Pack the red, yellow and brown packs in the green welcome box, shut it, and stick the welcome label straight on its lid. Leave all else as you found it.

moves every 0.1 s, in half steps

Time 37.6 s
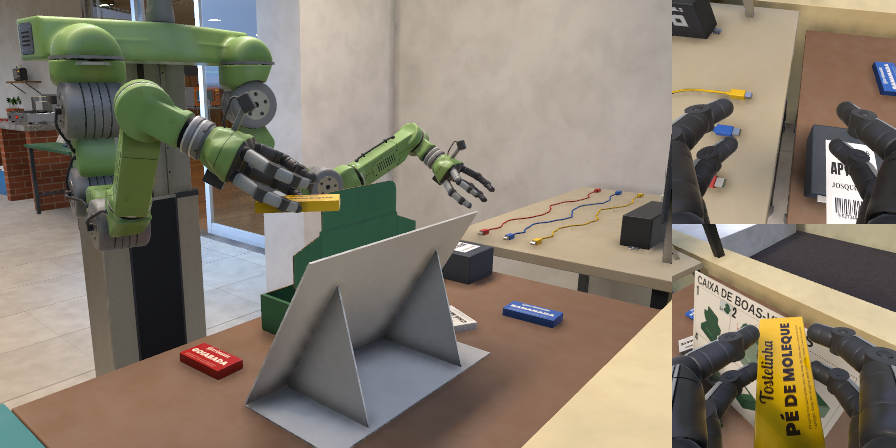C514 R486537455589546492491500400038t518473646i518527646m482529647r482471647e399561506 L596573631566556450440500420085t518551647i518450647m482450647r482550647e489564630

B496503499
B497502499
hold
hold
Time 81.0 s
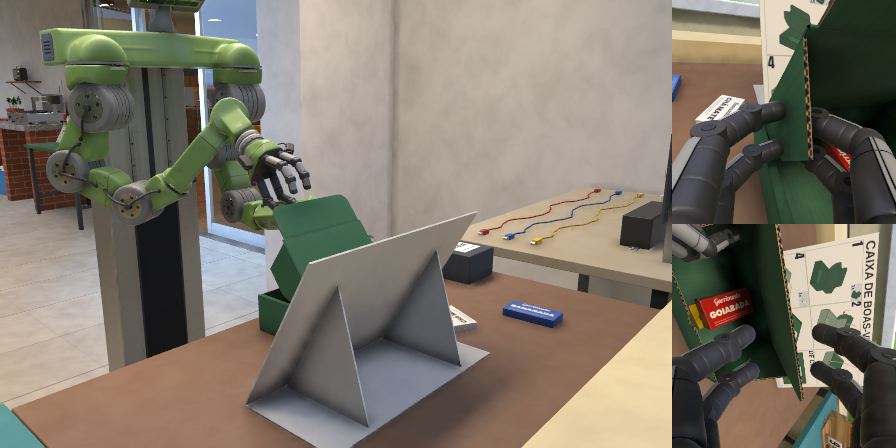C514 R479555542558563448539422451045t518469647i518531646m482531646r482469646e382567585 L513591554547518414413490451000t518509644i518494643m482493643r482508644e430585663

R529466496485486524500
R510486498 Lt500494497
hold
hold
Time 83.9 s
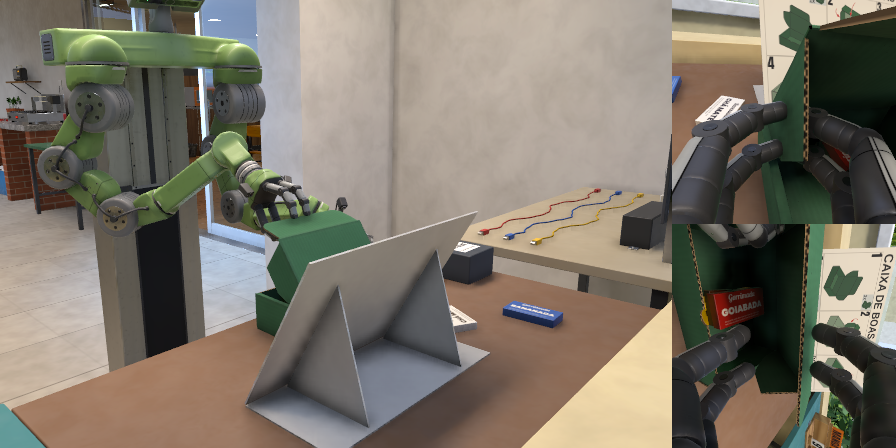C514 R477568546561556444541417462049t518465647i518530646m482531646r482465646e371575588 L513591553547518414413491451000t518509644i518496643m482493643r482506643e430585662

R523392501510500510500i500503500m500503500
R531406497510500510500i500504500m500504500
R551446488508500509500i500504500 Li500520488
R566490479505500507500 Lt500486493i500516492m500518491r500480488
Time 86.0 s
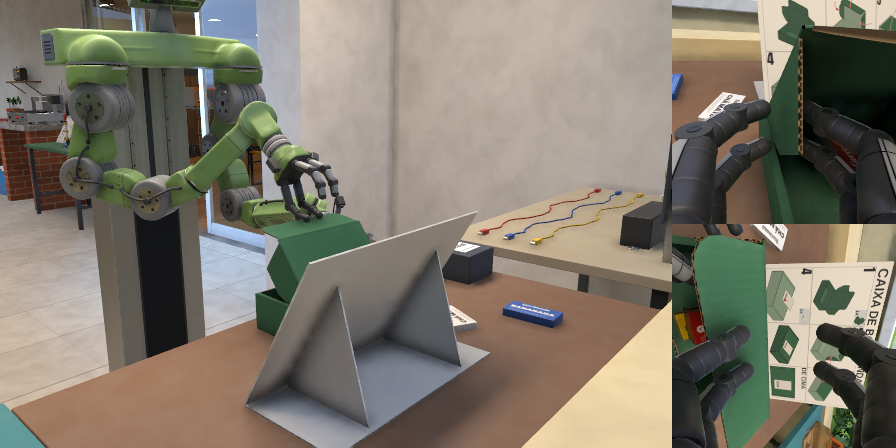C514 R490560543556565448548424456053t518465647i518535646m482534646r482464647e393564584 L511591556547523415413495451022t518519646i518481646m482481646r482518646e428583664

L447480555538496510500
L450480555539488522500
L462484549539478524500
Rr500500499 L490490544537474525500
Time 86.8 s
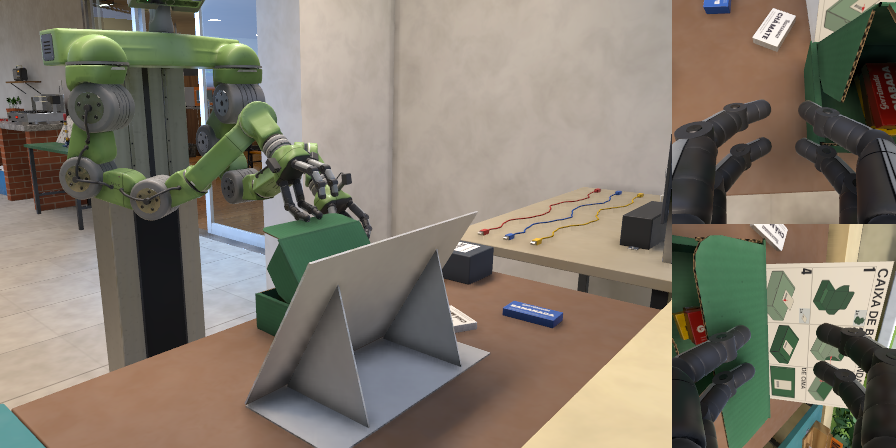C514 R490560543556565448547424456053t518465647i518535646m482534646r482465646e393564584 L513589575548572450429499430022t518519646i518481646m482481646r482518646e434570659

L580512480507548504500t500507500i500493500m500493500r500508500e580496444
L562518452491580495500
L546526434481594492500
L534526424475594493500
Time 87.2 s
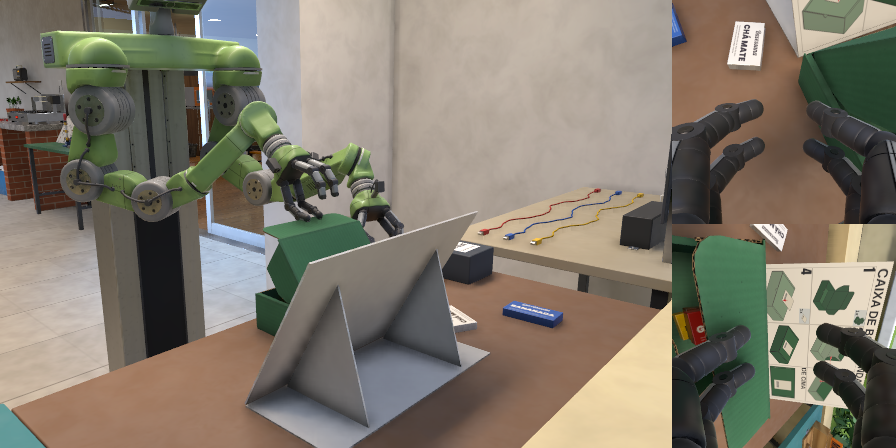C514 R490560543556565448547424456053t518465647i518535646m482534646r482465646e393564584 L527593566519571433404499472035t518526646i518475646m482475646r482526646e452569648

L519528423474586497500
L511526426477574499500
L503522446482558500500
Rr500499501 L497520466486542501500
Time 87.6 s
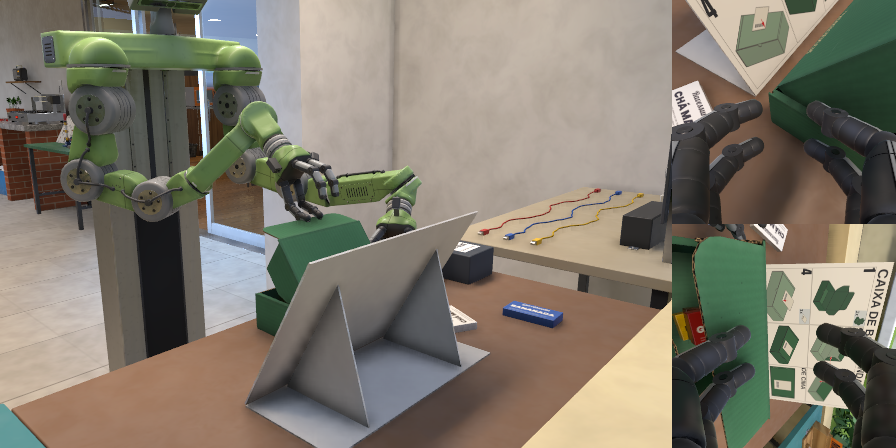C514 R491560543556565448548424456053t518465647i518535646m482534646r482465646e393564584 L529599551479560423403499526036t518526646i518474646m482474646r482526646e475563637

L494522485493522499500
L494524495
L494526501500500500500
R496502502 L496522499
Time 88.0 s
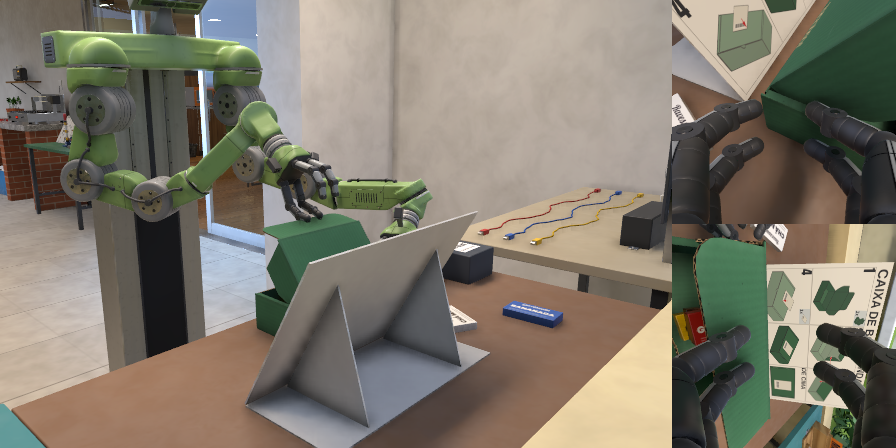C514 R491560543556565448548424456053t518465647i518535646m482534646r482465647e393564584 L529603549471557423407500536035t519525646i518474646m482474646r482526646e479562635

R493516505503506503500 L496518499t500502501
R492534506506510505500
R499542502508506506500 L497516497
R504544495509502508500 Lt498503501
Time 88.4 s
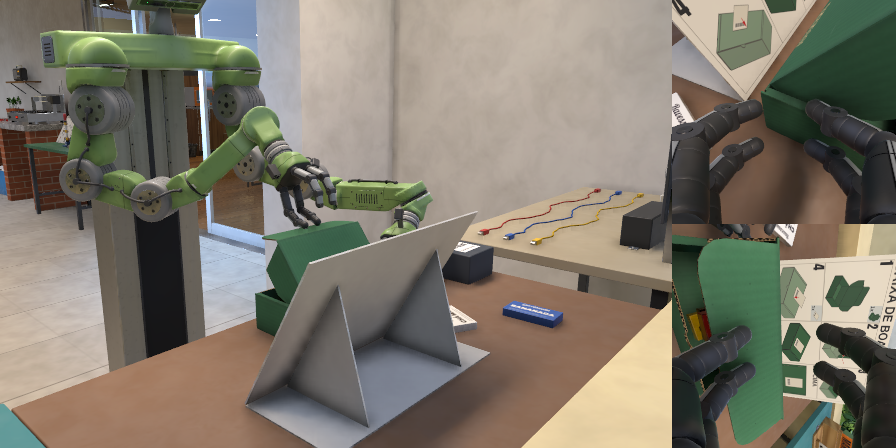C514 R489565544552568448548427452052t518466646i518535646m482534646r482466647e393565585 L529603550470556423406500535035t520525646i518474646m482474646r482526646e480562634

R509540489508500509500 Lt498503501
R513540485508500509500t500498501r500498500
R516536480508500506500r500497500 Lt497503501
R515532481506500505500t500503500i500497500m500497500r500502500 Lt497503502
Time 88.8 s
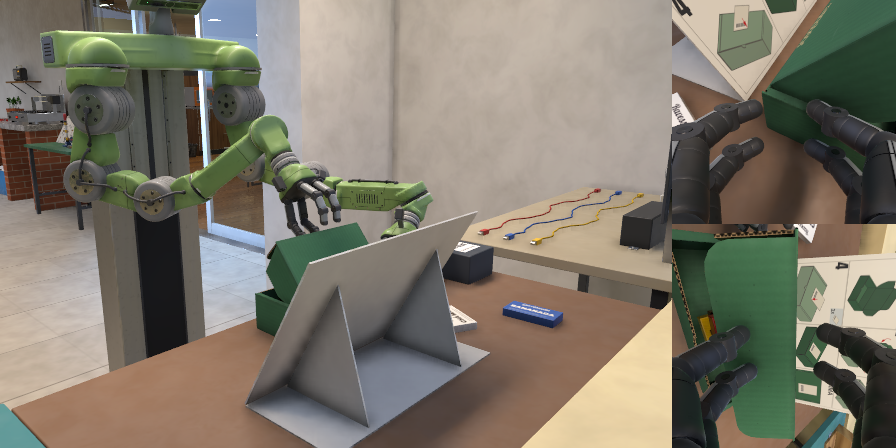C514 R492573542547574452552433447054t518465647i518535646m482534646r482468646e396564583 L529603549470556423406499535035t520526646i518474646m482474646r482526646e480562634

R505532494500500500500t500506500i500495501m500495501r500504501
R492538506495500493500i500495500
R483544515492498491500t500501500i500499500m500499500r500500501 Lt497502501
R480548515490498490500t500511497i500484496m500484496r500514497
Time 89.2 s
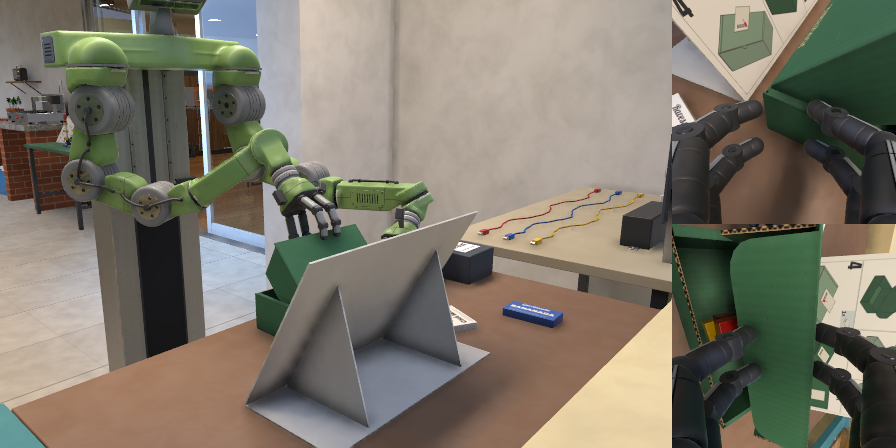C514 R491580543548572451550431448045t518470647i518531647m482531647r482471646e392568584 L529603549470556422406499535036t519526647i518474646m482474646r482526646e480562634

R483550515489500488500t500501500i500497500m500497500r500500501
R486550511489500488500m500498500
R489544507491500492500t500496501 Lt497503501
R495536503492500494500m500502500
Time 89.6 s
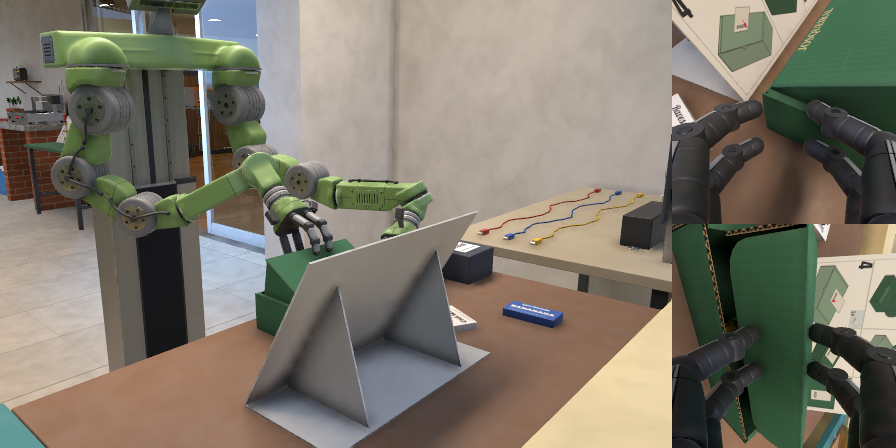C514 R488590546553565446545424453040t518472647i518528647m482528646r482471647e382575587 L529603549470556422406499535036t519526647i518474646m482474646r482526646e480562634

R497526500495498493500
R498520499497498495500
R501512496498500499500
R503508497505500504500
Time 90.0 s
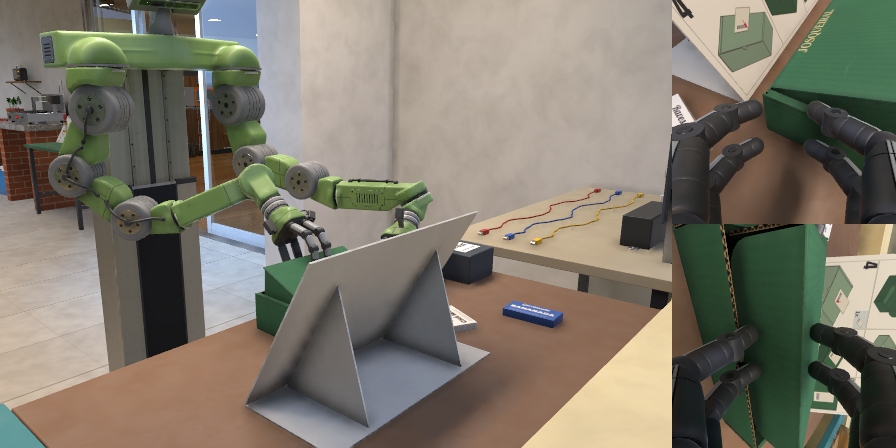C514 R487594546555562444543422456041t518472647i518529647m482529646r482471647e379577587 L529603549470556422406499535036t518526647i518474646m482474646r482526646e480562634

R496502502513500513500r500501499
R490498510519500518500
R488498511517500517500m500498500
R490498510511498512500
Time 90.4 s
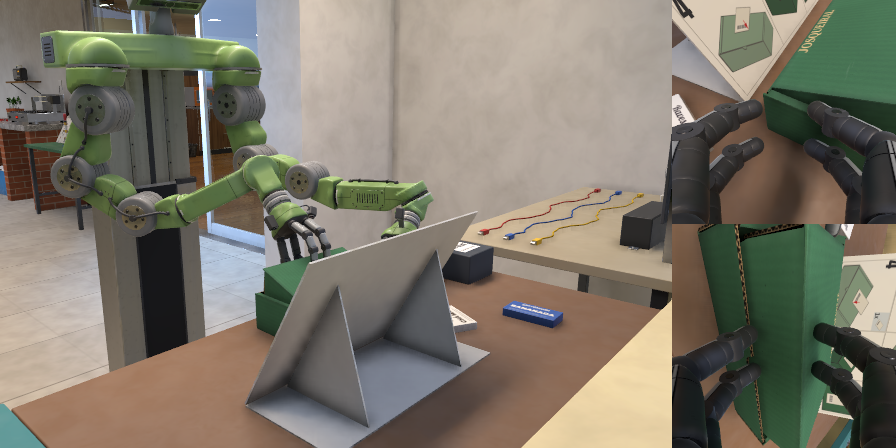C514 R486594548548573451551432448044t518471647i518532647m482532647r482471646e383574586 L529603549470556422406499535036t518527647i518474646m482474646r482526646e480562634

R492498506505498507500i500495499m500495500
Rm500494500
Ri500494499
Ri500493499m500493499
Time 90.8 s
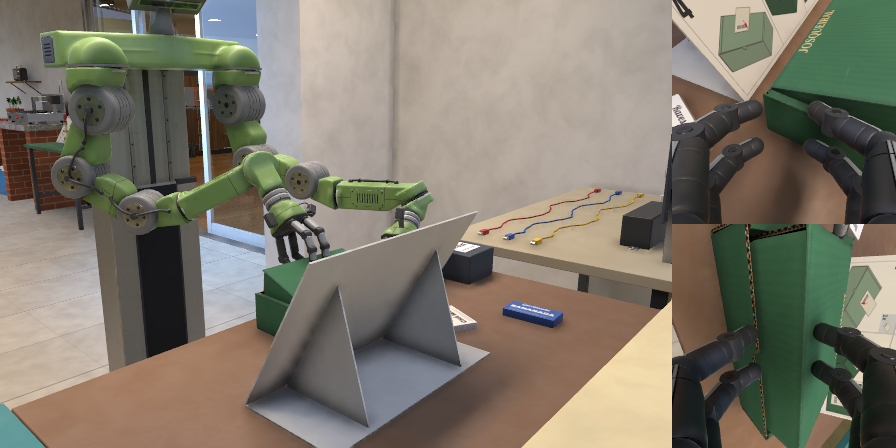C514 R485594549546575453553434447044t518471647i518532647m482532648r482471646e384573586 L529603549470556422406499535036t518526647i518474646m482474646r482526646e480562634

R497502500t500496500i500497499m500497499r500496501 L493512502
R493504505503502503500i500499499m500499499 L493490512t497502501
R490510510t500496500 L495468525502500494500t499498500i500503500m500503500r500498500
R488520511498500499500i500500499m500500499r500498500 L504452537501500486500t501496499i500504499m500504499r500496499
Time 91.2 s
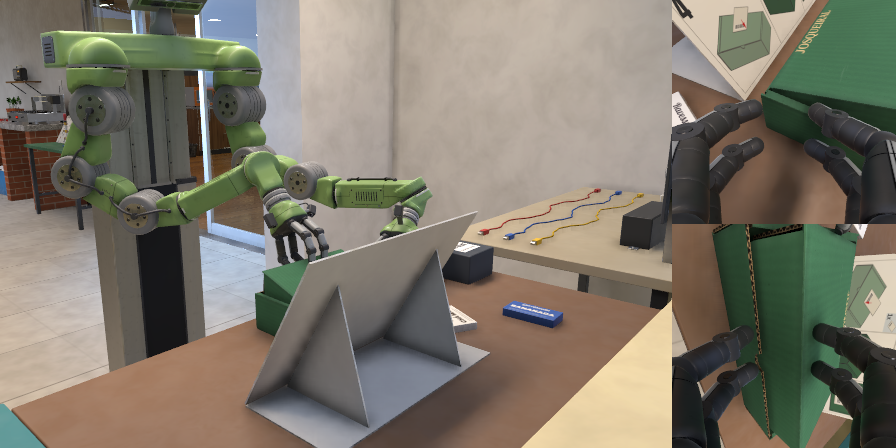C514 R484595549545576454553436445048t518468647i518532647m482532647r482468647e383573586 L529600552471557423406500535037t516527647i518475646m482475646r482526646e478562636

R488532511494500495500 L509454546500500474500t502487496i500515496m500515496r500485496
R490538510492500491500i500499500 L518470554502498460500t502498500i500501501m500501501r500499501
R492540506490500490500 L526482560502498450500t501496499i500505499m500505499r500495499
R495542503492498491500i500498500m500497499 L533488563503498446500t500505501i500494502m500493502r500506502
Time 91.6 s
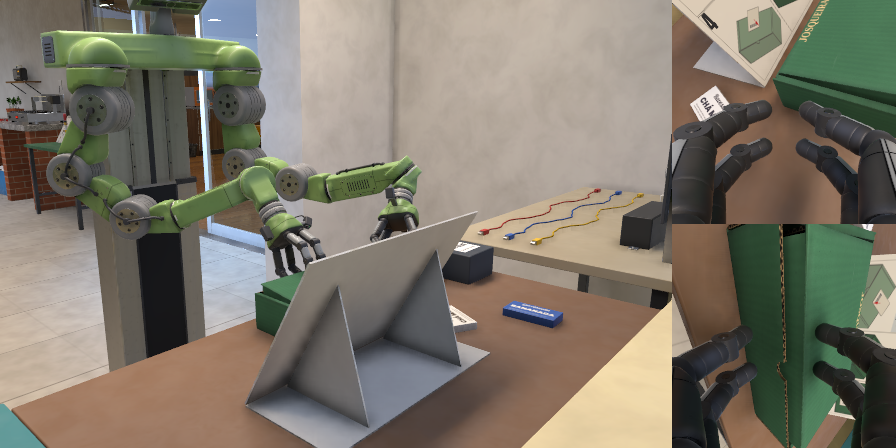C514 R483602551549572450550430449050t518467647i518534646m482534647r482467647e378577588 L533594563489563423409525534023t519520646i518481646m482481646r482520646e471565643

R496538502492498494500 L533490563501498444500t500503501
R497524500495500496500 L533490563501498444500
R497500500 L532490565501496444500m500498501
R495458503 L532490565503496443500
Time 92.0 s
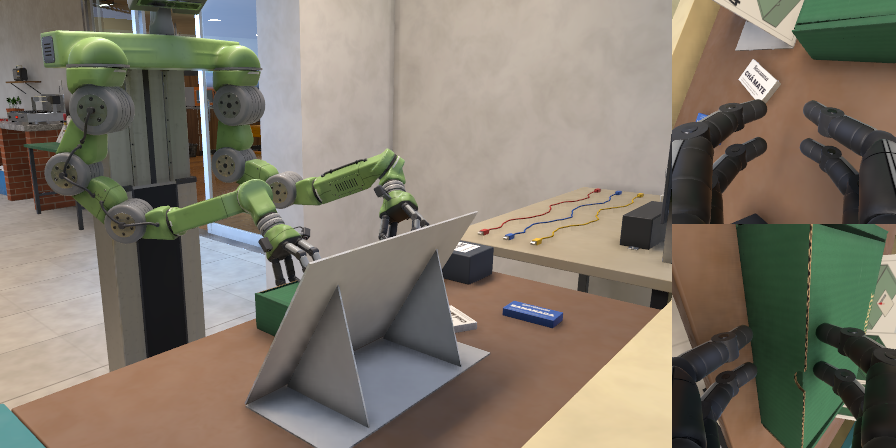C514 R483606551551568448548427451051t518467647i518534647m482533646r482467647e375579588 L542591577516563424426559533029t518523647i518478646m482477646r482523646e462572650

R492420504501500498500t500503500i500499500m500499500r500504500 L531490564503496443500
R487408497505502497500t500505500i500502500m500502501r500505500 L532490562501498444500
R480420481513506493500m500503501r500505500 L532492565501498444500
R470444452526510487500t500505500r500506500 L532492565501496444500
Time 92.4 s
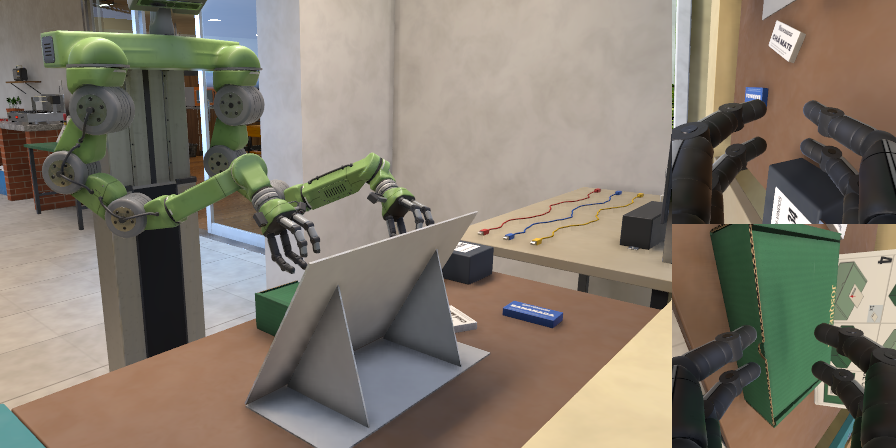C514 R480590550552569450545428447046t518471647i518533646m482533647r482471647e376575588 L550589590541552425455583533030t518523647i518478646m482477647r482523646e452579655

R459466427536516481500t500505500r500506500 L530492558503496448500
R453476415542518477500t500505500r500506500 L516494534502496468500
R451476414543518476500t500505500r500506500 L504498511
R451478414543518476500t500505500r500506500
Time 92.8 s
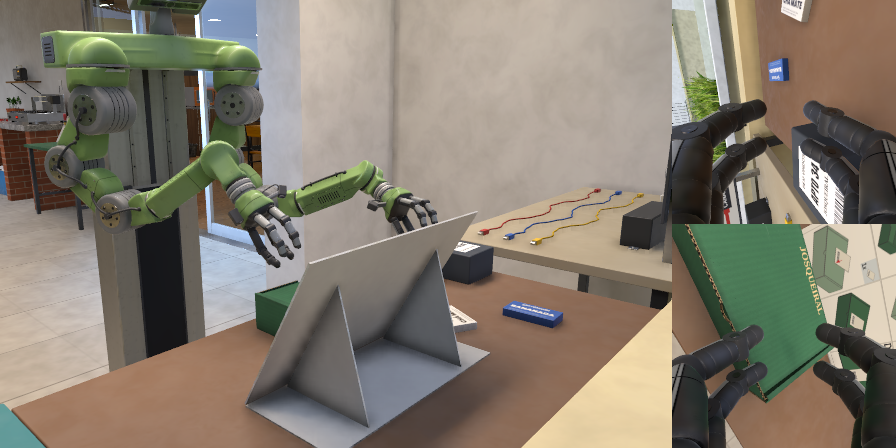C514 R471584534558573465527442424041t518477647i518534646m482534647r482478647e372572585 L555588599554541427475591533030t518523647i518478646m482477647r482523646e448582658

R450480415543518476500t500505500r500506500
R452478417543518476500t500505500r500506500
R453478415542518477500t500505500r500506500
R453478415542518477500t500505500r500506500
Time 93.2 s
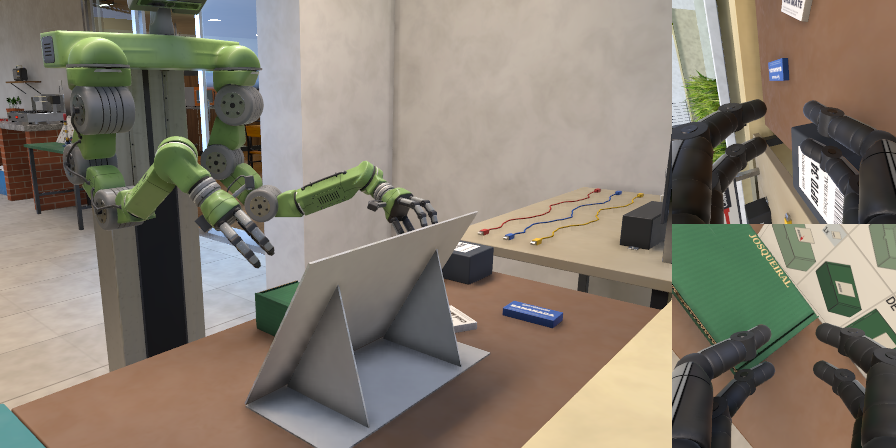C514 R461579516568571480507466406035t518483647i518534646m482534647r482484647e372569580 L555588598554541427475591533030t518523647i518478646m482477647r482523646e447582658

R452480417543518476500t500505500r500506500
R452480417543518476500t500505500r500506500
R455482425539516478500t500505500r500506500
R473488454523510488500t500505500r500506499
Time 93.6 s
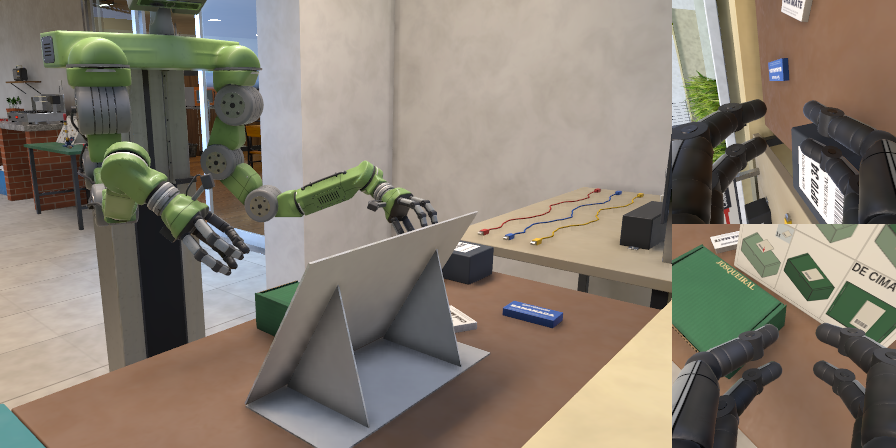C514 R452575499578562492492497400029t518489647i518534646m482534647r482491647e373564570 L555588598554541427475591533030t518523647i518478646m482477647r482523646e447582658

Rt500505500r500505499
Rt500505500
R499498504t500503499i500494500m500494499r500505498
Rt500510495i500481496m500481496r500516492
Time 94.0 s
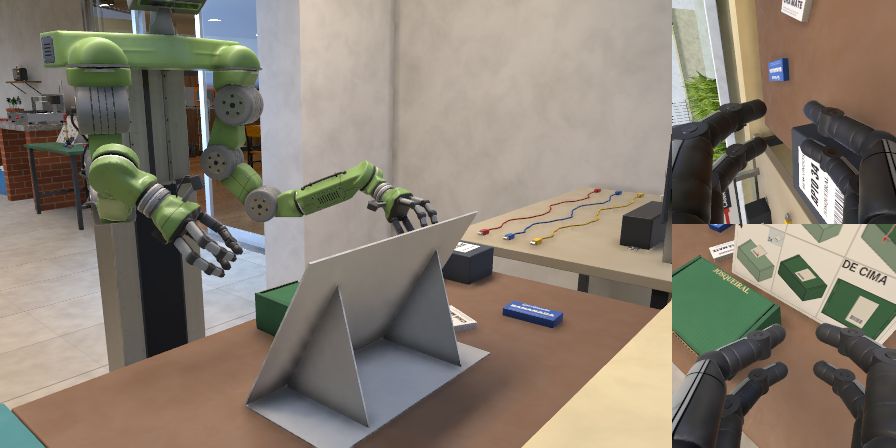C514 R451575497578562492490500400022t518495646i518533646m482533647r482496646e373564568 L555588598554541427475591533030t518523647i518478646m482477647r482523646e447582658

Rt500501500i500495500m500495500r500500501
Ri500496501m500497501
Ri500499502m500499502
hold
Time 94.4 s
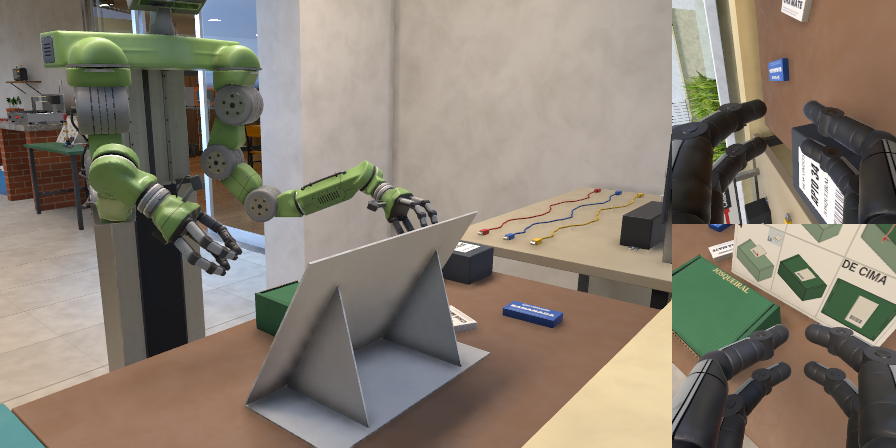C514 R450575497578562492490500400012t518497646i518525647m482525647r482497646e373564568 L555588598554541427475591533030t518523647i518478646m482477647r482523646e447582658

Ri500495500m500495500
Ri500495500m500495500
Ri500495500m500495500 B500500509
Ri500495500m500495500 B500500525
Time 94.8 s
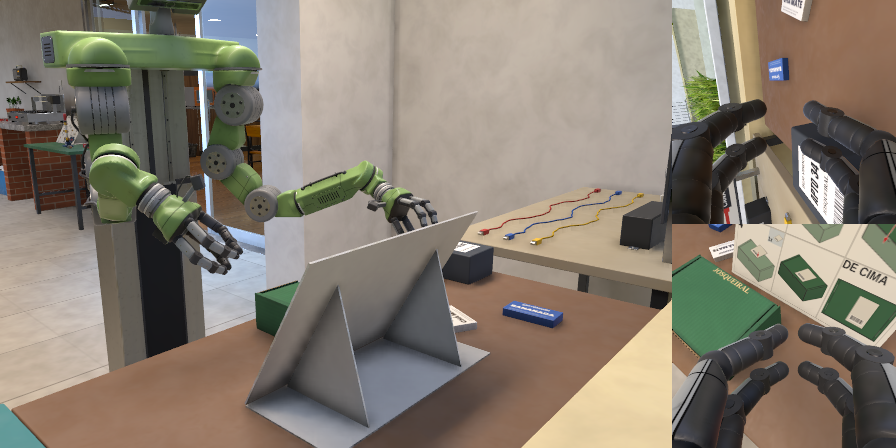C514 R452575498578562493491500400007t518496646i518519647m482519647r482496647e374564568 L555588600555541427475591533030t518523647i518478646m482477647r482523646e447582658

Ri500495500m500495500 B500500542
Ri500495500m500495500 B500500550
Ri500495500m500495500 B500500548
Ri500495500m500495500 B500500536
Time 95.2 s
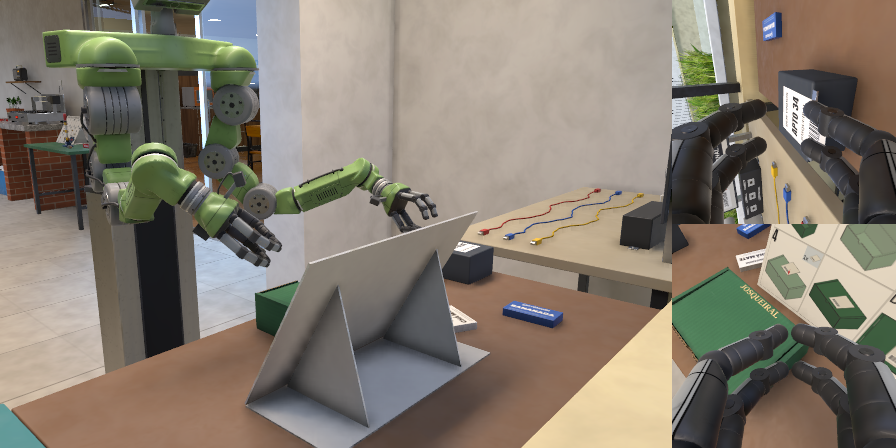C514 R470575508579562503504500400001t518496646i518513647m482514647r482496647e383564567 L559588623564541435471591529030t518523647i518478646m482477647r482523646e444582667

Ri500495500m500495500 B500500517
Ri500495500m500495500
Ri500495500m500494500
Ri500494500m500494500
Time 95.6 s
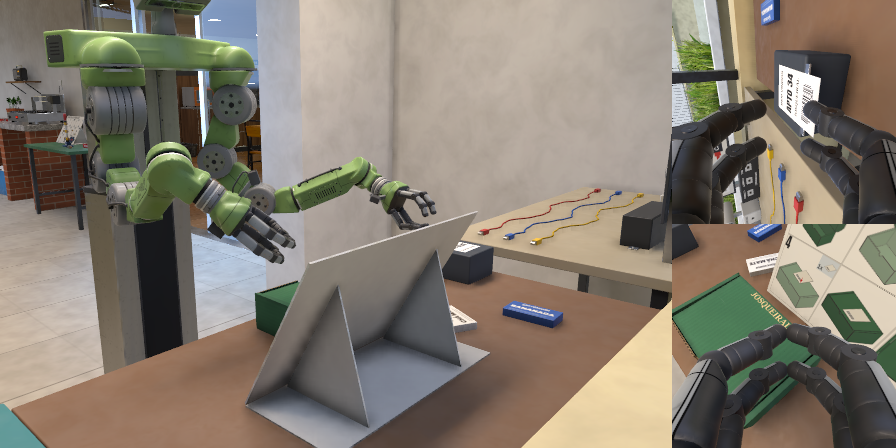C514 R474575511578562506507500400000t518495647i518509647m482509647r482495647e385564568 L559588628566541437470591528030t518523647i518478646m482477647r482523646e443582668

Rt500509496i500487494m500487494r500513493
Rt500511495i500485492m500485492r500516492
Rt500504498i500496497m500496497r500506497
Ri500496498m500496498
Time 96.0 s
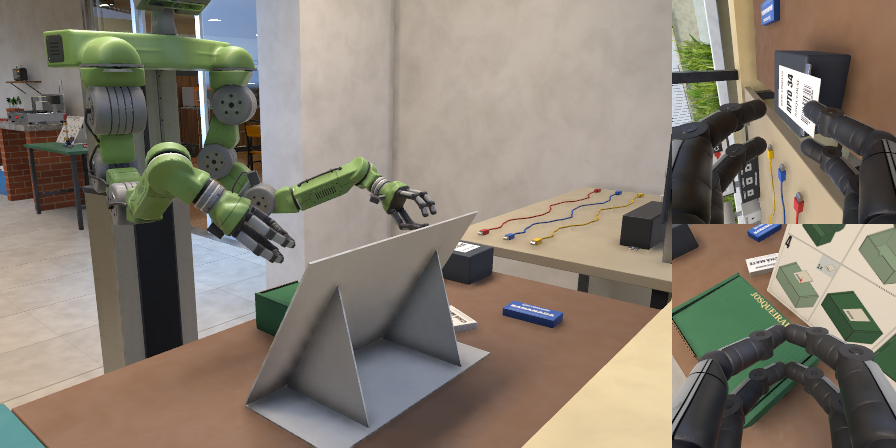C514 R473575511578562506507500400000t518496646i518508647m482508647r482496647e385564567 L559588628566541437470591528030t518523647i518478646m482477647r482523646e443582668

Rm500496498
hold
hold
Re498490501 L503540500e494496500
Rm500496498r500504498 L510576496t500497500i500502500m500503500r500498500
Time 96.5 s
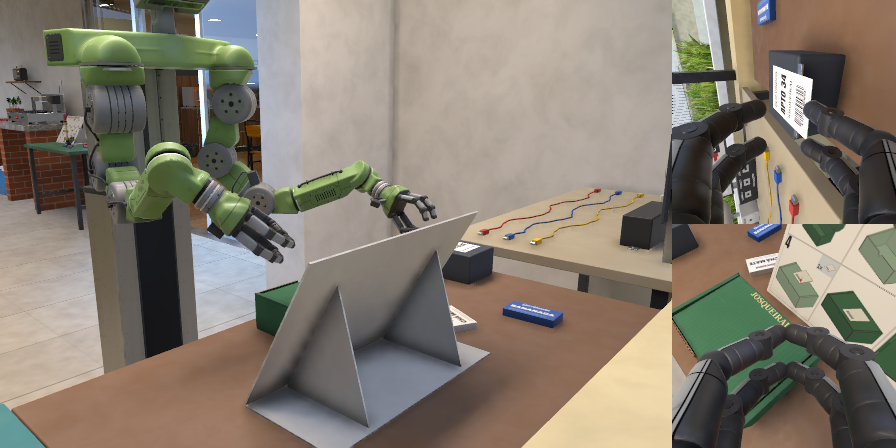C514 R473575510578562506507500400000t518496646i518508647m482508647r482496647e385563568 L560594628566541437470591528030t518523647i518478646m482477647r482523646e443582668

L519570489t500498499m500503499
Rt500503499 L525544481t500494498i500507498m500508497r500493498
Ri500496498 L527520476t500496500i500504500m500504500r500497500
L524508476i500504501m500503501r500496501
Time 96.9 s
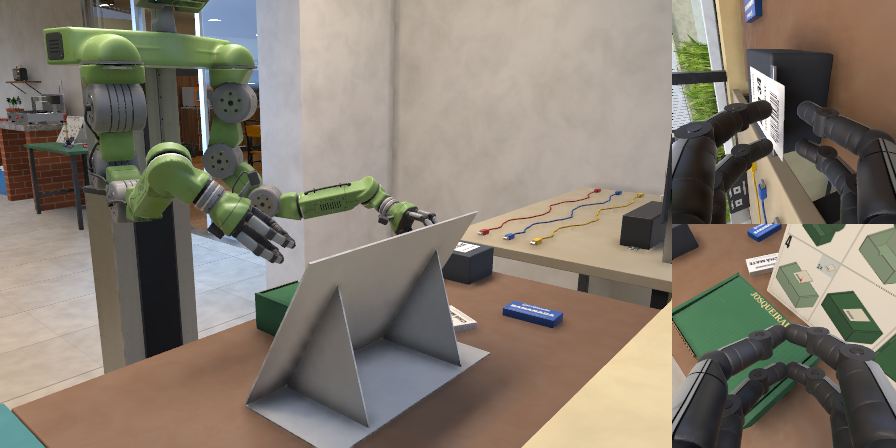C514 R474575511578562506507500400000t518496647i518508647m482508647r482496647e385562568 L565602623566541437470591528019t518518646i518483646m482483646r482519646e447583668

Rt500502498 L514500485t500498501i500502501m500502501
Rm500496498r500504498 Lt500498500r500496500
Lt500496499i500505498m500505498r500496498
L498498501t500498500i500502500m500502500r500498500
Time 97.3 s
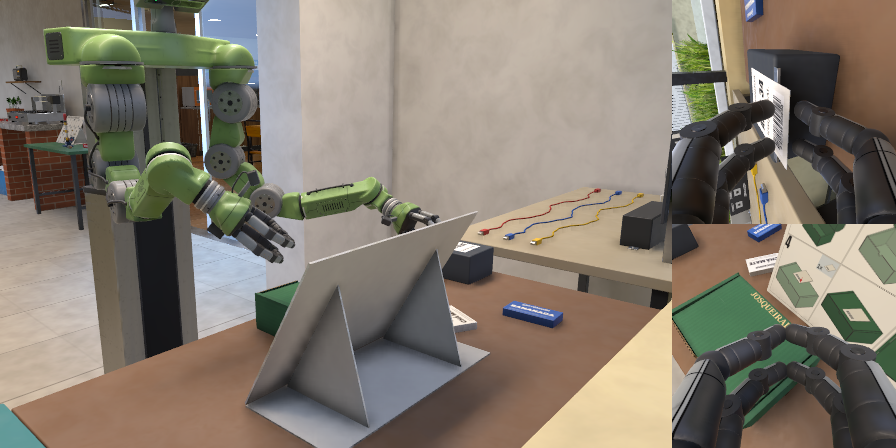C514 R473575511578562506507500400000t518495646i518508646m482508646r482496646e385562568 L567602622566541437470591528013t518515646i518486646m482486646r482515646e448583667

Lt500496500i500504500m500504500r500496500
Lt500497501i500503501m500502501
L498498501499500498500t500496500i500504500m500504500r500496500
Lt500495500i500504500m500504500r500496500
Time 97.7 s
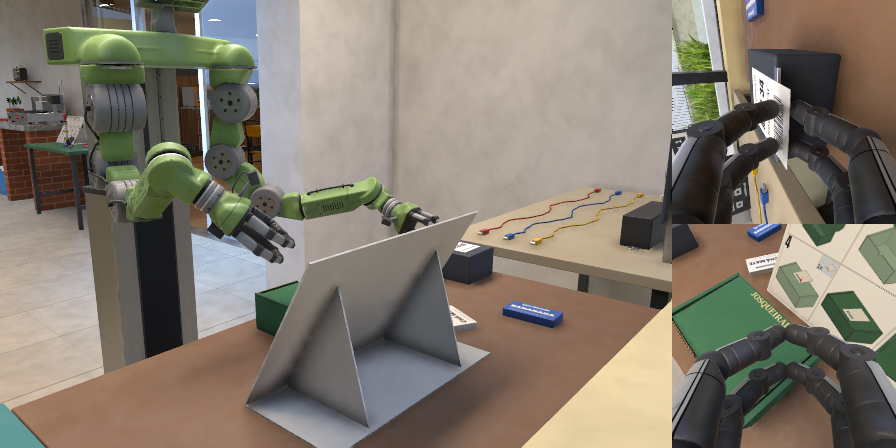C514 R474575511578562506507500400000t518495646i518508646m482508646r482496646e385562568 L567602622566541437470591528006t518511647i518489646m482489646r482512646e449583667

Lt500495500i500505500m500504500r500496500
Lt500495500m500504500r500496500
Rr500503498 Lt500496500i500505500m500504500r500496500
Li500500499m500500501r500496500
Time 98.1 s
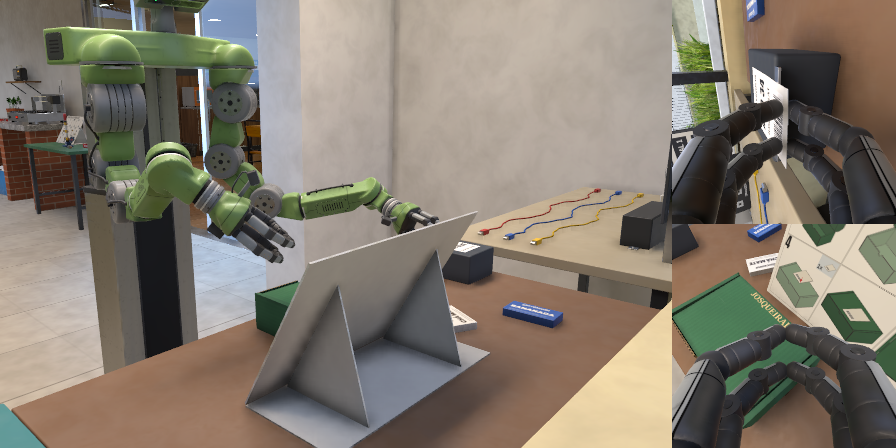C514 R473575511578562506507500400000t518495646i518508646m482508646r482495646e385562568 L567602622566540437471591528000t518507647i518492647m482492647r482508647e448583667

L499500498t500497499i500504498m500503499r500498499
Rm500497498 Lt500494497i500510496m500509496r500493497
Lt500491495i500516493m500515493r500488494
Lt500489494i500517492m500515492r500487493
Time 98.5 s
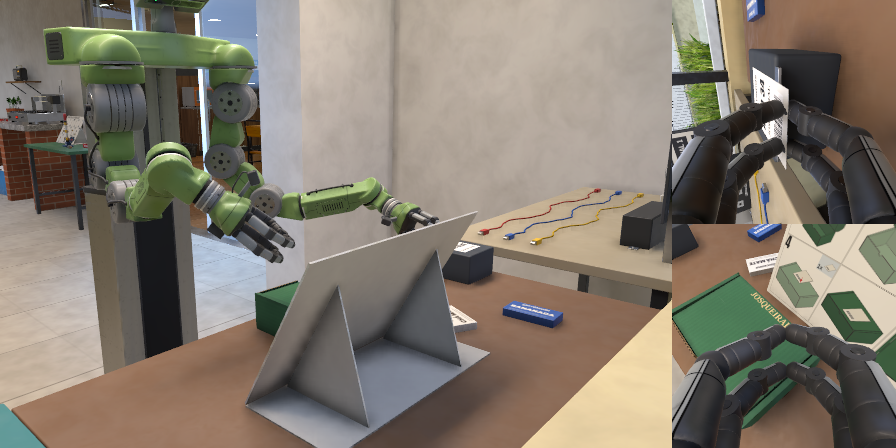C514 R474575511578562506507500400000t518495646i518508646m482508646r482495646e385562568 L567602622566540437471592528000t518506647i518493646m482493646r482506646e448583667

Li500515493r500488494
Lm500514493
Lt500490495
hold
hold
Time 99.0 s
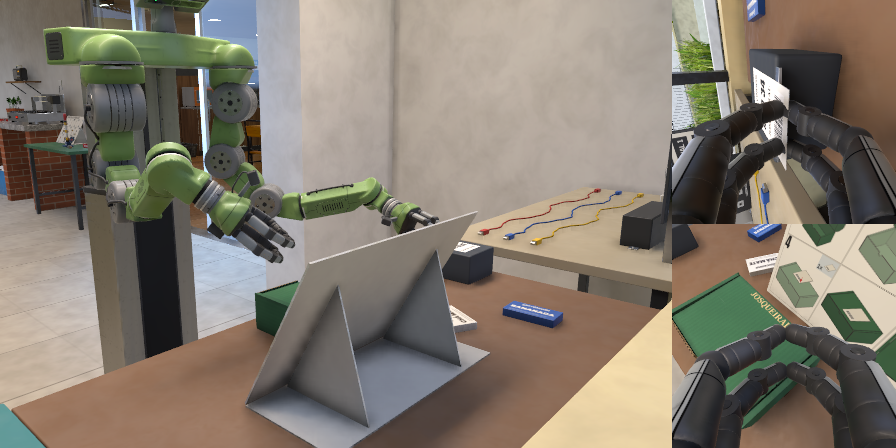C514 R473575511578562506507500400000t518495646i518508646m482508646r482495646e385562568 L567602622566540437471592528000t518506646i518493646m482493646r482506646e448583667

L498474501
L497448500
L494428500
L488424495
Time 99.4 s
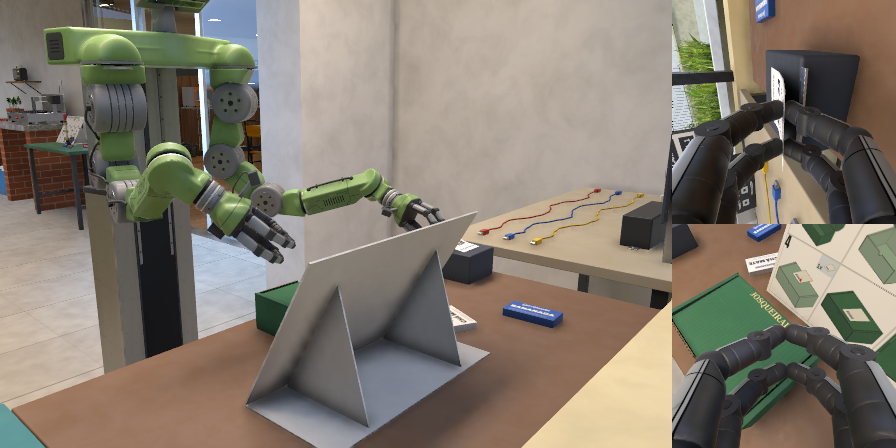C514 R474575510578562506507500400000t518495646i518508646m482508646r482495646e385562568 L567594622566541437470591528000t518505646i518493646m482494646r482505645e449581667

L469438471
L446464444
L430482426
L425492420499502498500
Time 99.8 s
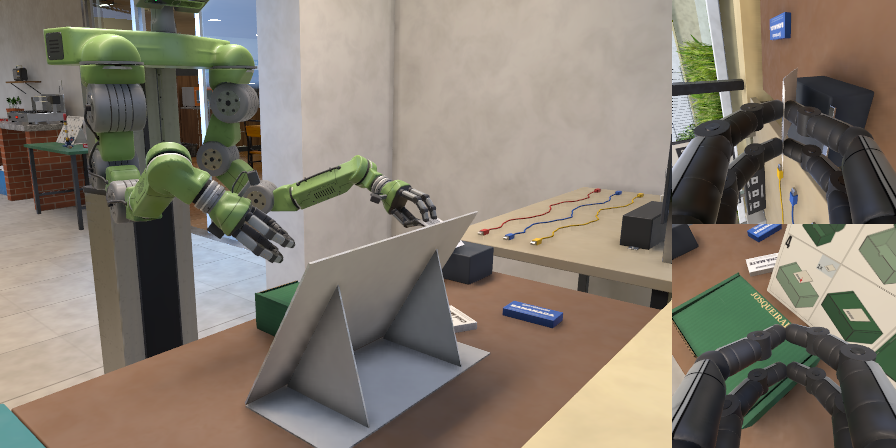C514 R473575511578562506507500400000t518495646i518508646m482508646r482495646e385562568 L557585612566541437470591528000t518505646i518493646m482494646r482505645e442580666

L422496419
L422498419
L422498419499502498500
Rt500502499 L422498419
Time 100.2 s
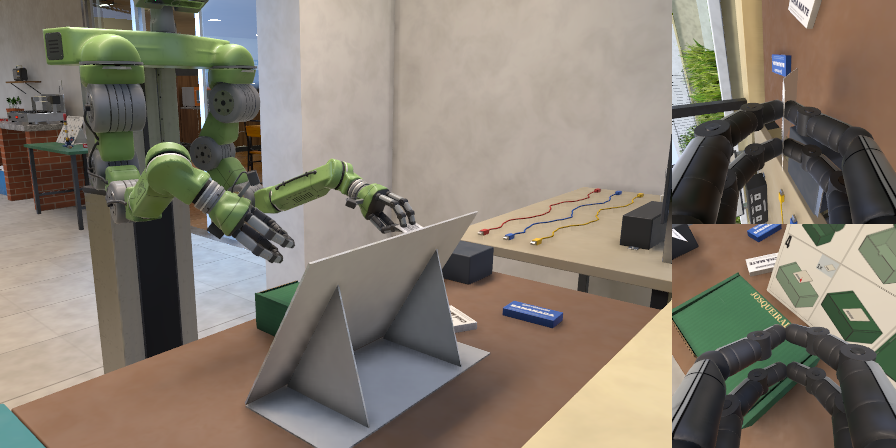C514 R473575510578562506507500400000t518495646i518508646m482508646r482495646e385562568 L540584594566540437471592528000t518505646i518493646m482494646r482505645e432581666

L422498419
L422498419
L423498421499504498500
L422498419
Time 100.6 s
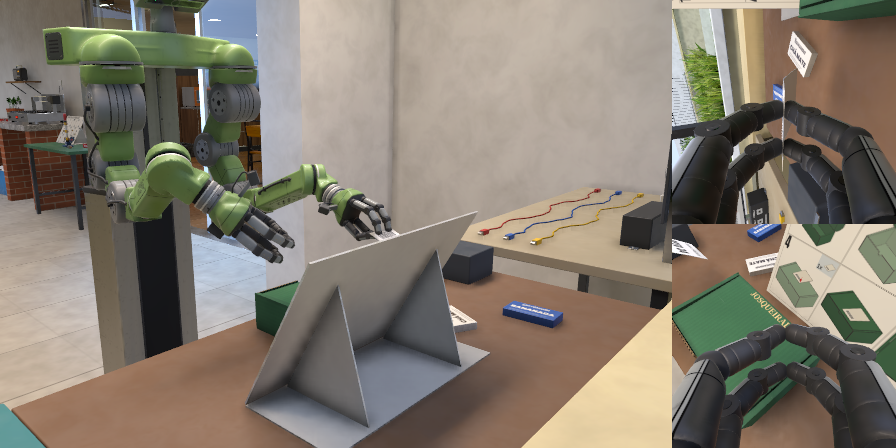C514 R473575510578562506507500400000t518495646i518508646m482508646r482495646e385562568 L524584577566539436472592528000t518505646i518493646m482494646r482505645e428580668

Rm500496499 L423498421
L422496419497502500500
L422498419
L422498419
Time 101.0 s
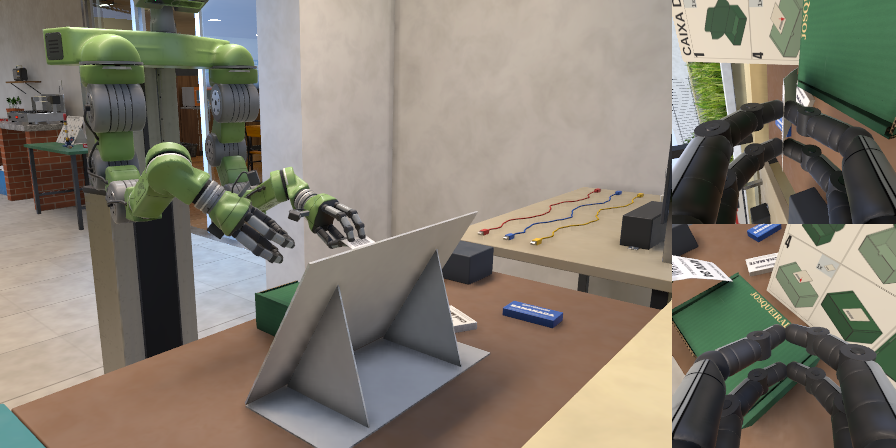C514 R473575510578562506507500400000t518495646i518508646m482508646r482495646e385562568 L507584559566538435473592527000t518505646i518493646m482494646r482505645e430581665

L422498422500502500500
L422498422t500491496m500514493r500490496
L425500422
R503500503500498500500 L431504430
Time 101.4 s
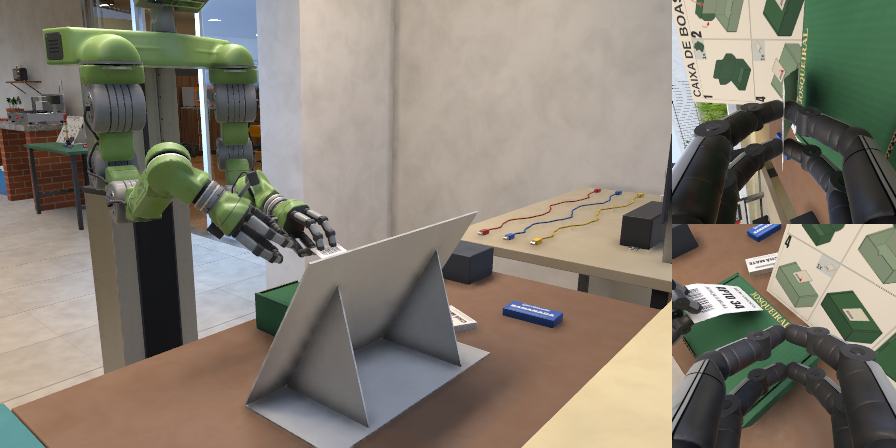C514 R473575510578562506507500400000t518495646i518508646m482508646r482495646e385562568 L491584542566538435473592527000t518505646i518493646m482494646r482505645e431580655

R528514510500486500500 L452518454501502502500
R555530518500472500500 L473530478505502506500
R569536522500466500500 L489532496513502515500
R572536522500464500500 L494528505520502523500
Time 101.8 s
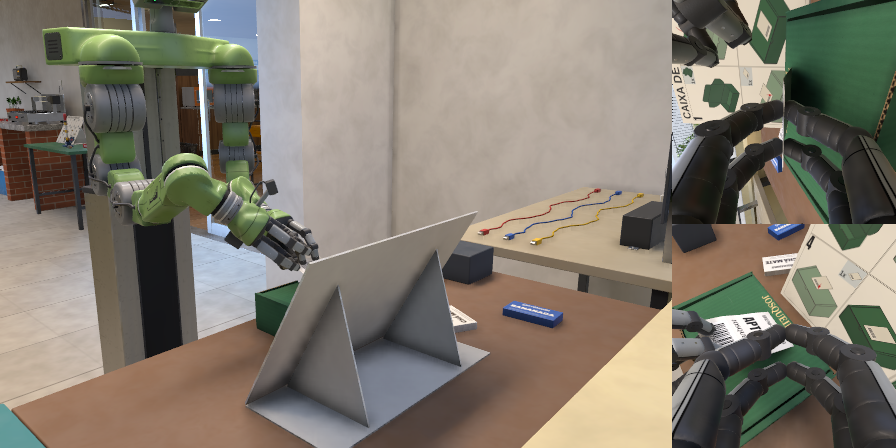C514 R483580513576562519524500403000t518495646i518508646m482508646r482495646e391562562 L484589535563544437469590532000t518505646i518493646m482494646r482505645e431579649

R569536522499464498500 L494522508525502526500
R564534521499468498500 L492516507526502527500
R539520514499480498500 L495506504517500517500
R514504507 L498500504508500506500
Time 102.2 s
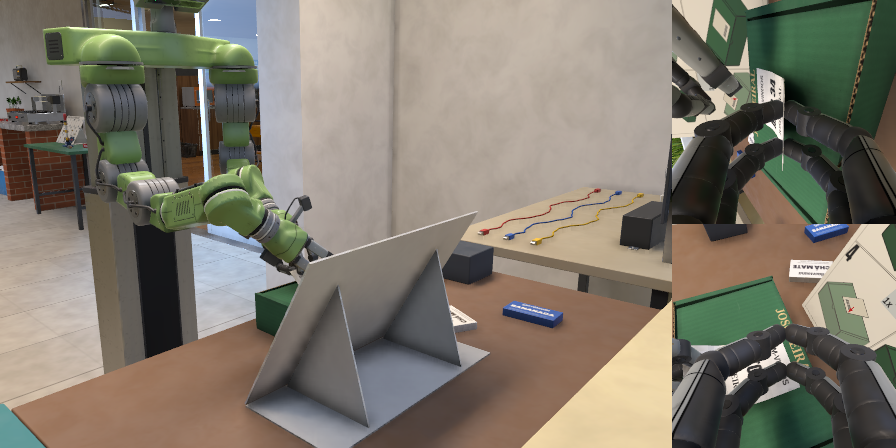C514 R496587517570562535544500410000t518495646i518508646m482508646r482495646e401560553 L482594536554563445456577545000t518505646i518493646m482494646r482505645e433575644

hold
hold
hold
hold
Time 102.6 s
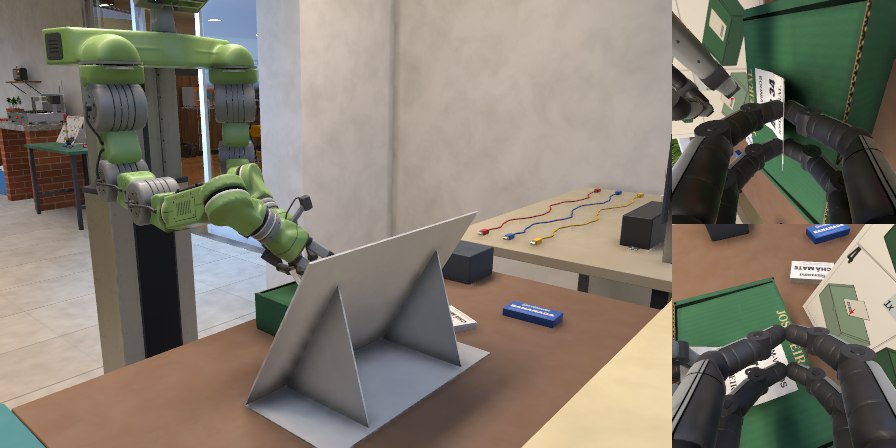C514 R496587517571562535545500411000t518495646i518508646m482508646r482495646e401560553 L482594537554564446455577546000t518505646i518493646m482494646r482505645e433575643

R501500502 L504500502
L503500503
R501498504
L500500503
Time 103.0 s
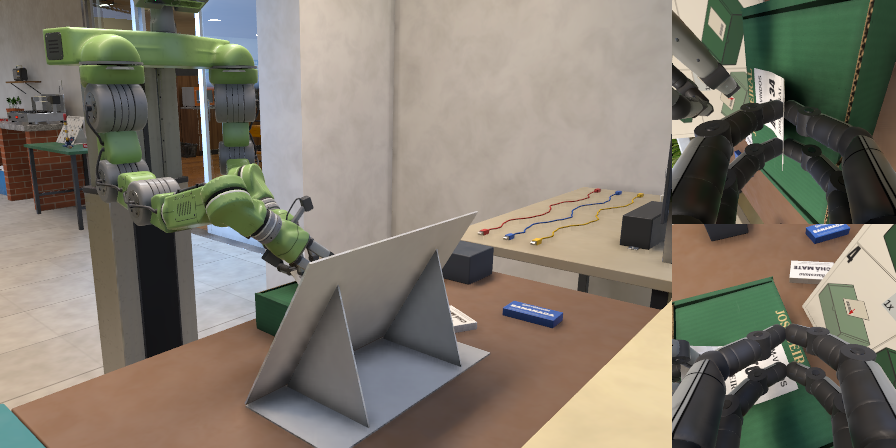C514 R496587517571562535545500410000t518495646i518508646m482508646r482495646e401560553 L483594537554564446455576546000t518505646i518493646m482494646r482505645e433575643

hold
hold
R501520510
R503540516 L498498501
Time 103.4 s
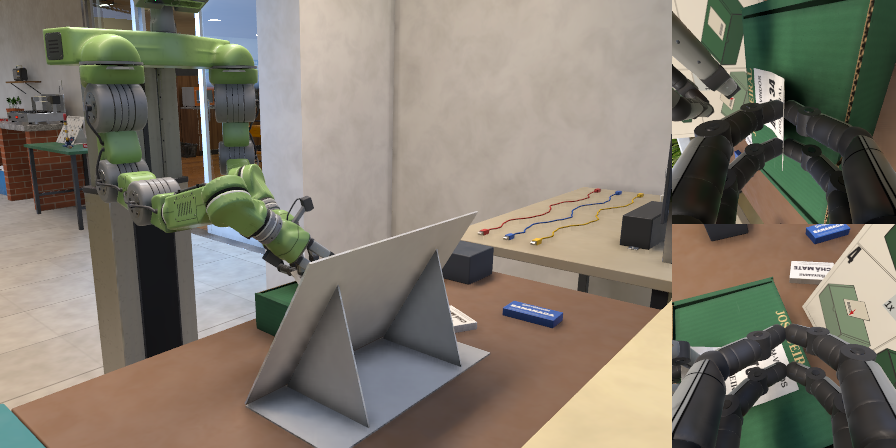C514 R496589518571562535545500410000t518495646i518508646m482508646r482495646e401560554 L483594537554564446455577546000t518505646i518493646m482494646r482505645e433575643

R503546516
R503536513 L498496501t500493497i500511495m500511495r500493497
R501532510 Lt500498499i500504498m500504498r500497499
R498532507m500497499 L500496503t500501500i500499500m500499500r500501500
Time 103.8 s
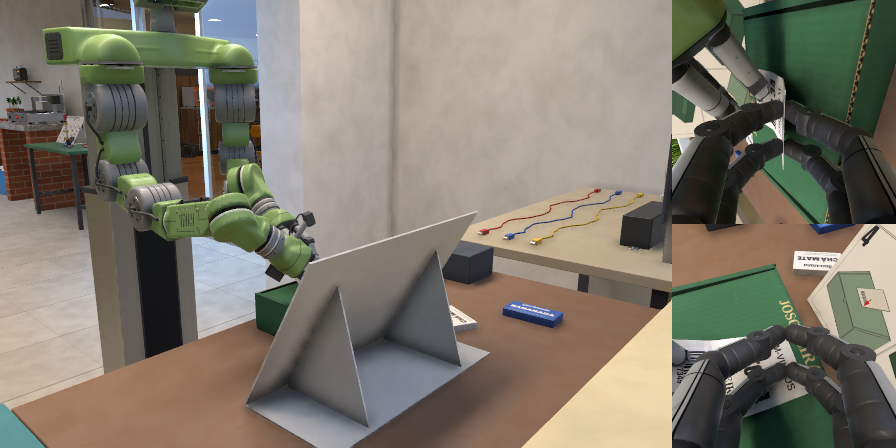C514 R497595520571561535544499410000t518495646i518508646m482508645r482495645e401563555 L483594537554564446455577546000t518505646i518493646m482494646r482506646e433575643

L500498503498500501500t500501500m500499500r500501500
R498532504 Lt500502500i500498500m500498500r500502500
Lt500502500i500497500m500497500r500502500
Lt500506499i500494500m500494500r500506500
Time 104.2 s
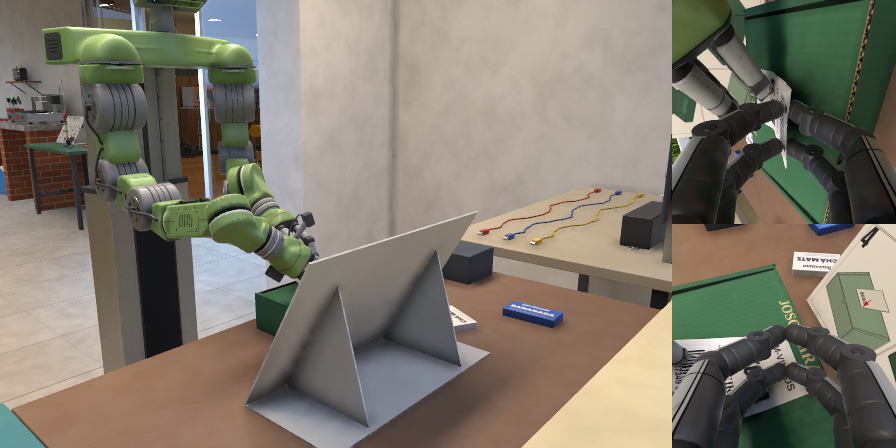C514 R497596520572561534544498410000t518495646i518508646m482508645r482495645e401563555 L482594537554564445455577546001t518508647i518491646m482491646r482508646e433575643

Lt500510499i500492500m500492500r500511500
Rr500503499 Lt500510499r500512500
Lt500508499i500495500m500495501r500511500
hold
